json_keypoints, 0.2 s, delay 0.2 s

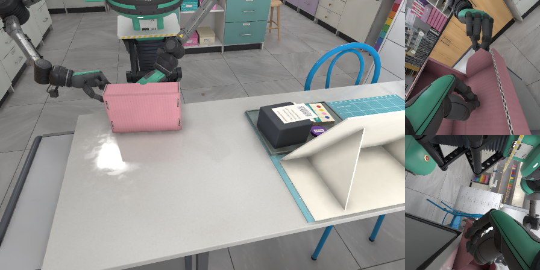R 450 -164 779, 56 66 -50, -75 66 2, 1, tips 14 34 121, 25 50 126, 5 49 125, -10 43 56, -22 42 51. L 513 -41 767, 25 -4 -97, -23 97 -10, 0, tips 13 -47 121, 22 -43 122, 6 -51 126, -10 -43 56, -22 -42 51. Base. Camera 1272 -10 1284, -74 16 -65, 20 98 2
{"right": {"points": [382.1, -243.4, 838.7, 457.6, -171.1, 778.9, 441.8, -157.3, 779.3], "thumb": [14.1, 33.7, 121.2], "index": [24.9, 50.5, 125.6], "middle": [4.9, 49.1, 124.8], "ring": [-9.8, 42.7, 55.9], "little": [-21.7, 41.6, 50.9]}, "left": {"points": [483.3, -36.7, 882.7, 510.4, -31.5, 765.5, 515.1, -50.9, 767.5], "thumb": [13.0, -47.5, 121.1], "index": [21.7, -43.2, 122.2], "middle": [6.1, -50.7, 125.6], "ring": [-10.4, -43.3, 55.8], "little": [-22.2, -42.1, 50.8]}, "base": [0.0, 0.0, 0.000]}

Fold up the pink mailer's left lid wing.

{"right": {"points": [399.7, -198.3, 868.0, 469.0, -130.8, 796.3, 453.9, -117.7, 796.8], "thumb": [19.6, 68.9, 103.9], "index": [18.8, 31.9, 115.7], "middle": [3.7, 32.6, 113.8], "ring": [-9.8, 42.3, 56.0], "little": [-21.4, 41.4, 51.5]}, "left": {"points": [483.7, -31.1, 863.5, 510.7, -24.3, 746.3, 515.3, -43.7, 748.0], "thumb": [15.0, -46.8, 120.0], "index": [25.0, -47.6, 125.5], "middle": [4.8, -48.7, 125.0], "ring": [-10.4, -44.5, 53.1], "little": [-22.5, -43.7, 48.1]}}
